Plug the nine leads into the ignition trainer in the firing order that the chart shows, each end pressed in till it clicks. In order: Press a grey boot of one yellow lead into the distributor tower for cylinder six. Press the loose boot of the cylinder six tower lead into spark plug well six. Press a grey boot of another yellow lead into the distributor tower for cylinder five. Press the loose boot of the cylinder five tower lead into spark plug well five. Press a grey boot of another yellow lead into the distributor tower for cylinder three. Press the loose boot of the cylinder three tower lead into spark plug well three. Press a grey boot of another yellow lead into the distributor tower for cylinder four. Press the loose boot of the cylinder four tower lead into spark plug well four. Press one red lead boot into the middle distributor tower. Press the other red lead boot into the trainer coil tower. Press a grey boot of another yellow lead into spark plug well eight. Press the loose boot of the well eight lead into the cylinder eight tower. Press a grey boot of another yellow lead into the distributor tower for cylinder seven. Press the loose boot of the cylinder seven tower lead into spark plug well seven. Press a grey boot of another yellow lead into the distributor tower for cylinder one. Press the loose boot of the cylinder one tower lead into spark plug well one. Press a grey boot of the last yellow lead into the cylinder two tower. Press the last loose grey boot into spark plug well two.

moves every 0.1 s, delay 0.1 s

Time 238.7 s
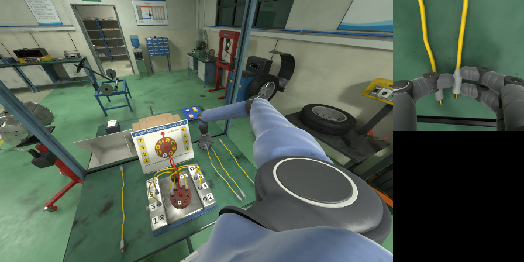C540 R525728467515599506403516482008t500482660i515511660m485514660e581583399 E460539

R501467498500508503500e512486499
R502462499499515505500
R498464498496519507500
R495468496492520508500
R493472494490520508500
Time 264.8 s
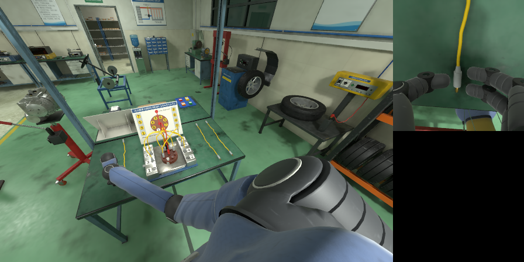C540 R369725374500600496592501539026t500475658i515523660m485523660e478672311 E460539

R500514498
R500512498
R500508499
R500504499
hold
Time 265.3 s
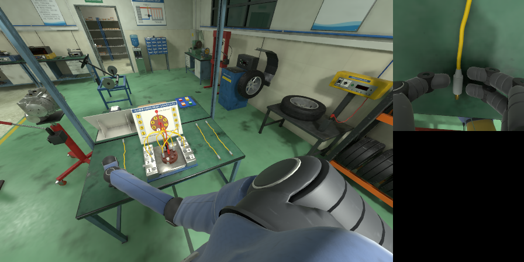C540 R369731373500600496592501539026t500475658i515523660m485523660e478672309 E460539

hold
Rt500504500i500496500m500496500
Rt500505500i500495500m500495500
Ri500495500m500495500
Rt500503500i500495500m500495500
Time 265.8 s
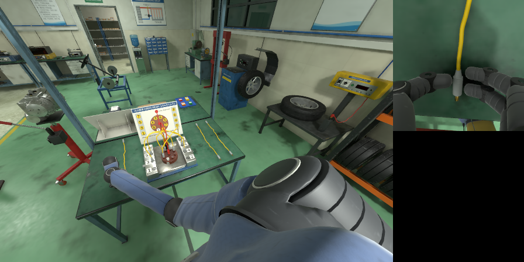C540 R369731373500600496592501539017t500479658i515518660m485519660e478673309 E460539

Rt500503500i500495500m500495500
Rt500503500i500495500m500495500
Rt500504500i500495500m500495500
Rt500498500i500495500m500501500
Rt500500499i500499500m500499500
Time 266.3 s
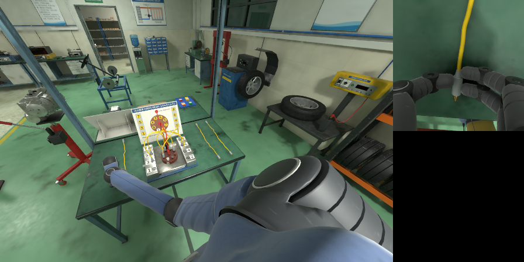C540 R369731373500600496592501539009t500482659i515513661m485515661e478673309 E460539

Rt500507496i500495497m500494497
Rt500515492i500491494m500488494
Rt500518489i500487491m500485491
R500496499t500519488i500485491m500484491
R500487499
